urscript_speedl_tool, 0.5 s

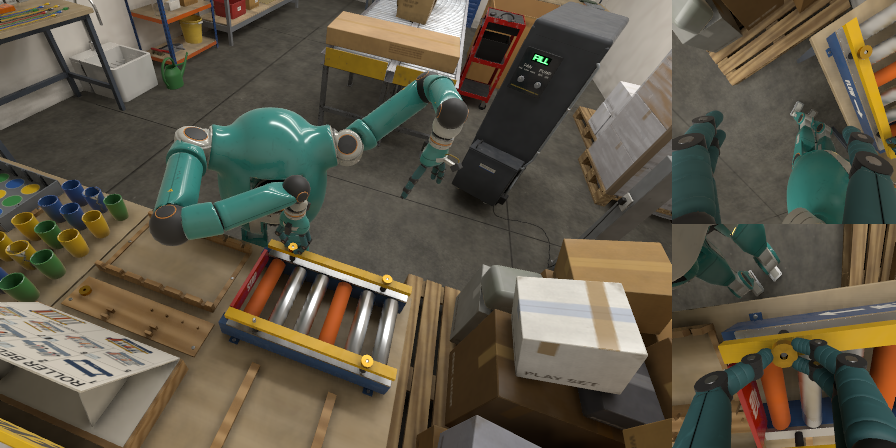R -36 785 611, -1 100 -1, 92 1 -38, 18, tips 0 -20 144, 12 16 146, -12 15 145. L 333 592 727, 0 100 0, -78 0 -62, 126, tips 0 75 145, 12 -74 147, -12 -74 147. Base. Camera 930, 9 73 67, 99 -12 0

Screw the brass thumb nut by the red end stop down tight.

speedl(in_tool([-0.001, -0.001, 0.000, 0.01, 0.00, 2.23]), a=5) # right
rq_move(248) # right
set_thumb([0.000, -0.002, 0.001]) # right
set_index([0.000, 0.002, 0.001]) # right
set_middle([0.000, 0.000, 0.000]) # right
speedl(in_tool([0.000, 0.000, 0.000, 0.00, 0.00, 0.00]), a=5) # left
rq_move(0) # left
set_thumb([0.000, 0.000, 0.000]) # left
set_index([0.000, 0.000, 0.000]) # left
set_middle([0.000, 0.000, 0.000]) # left
set_base([0.000, 0.000, 0.000])
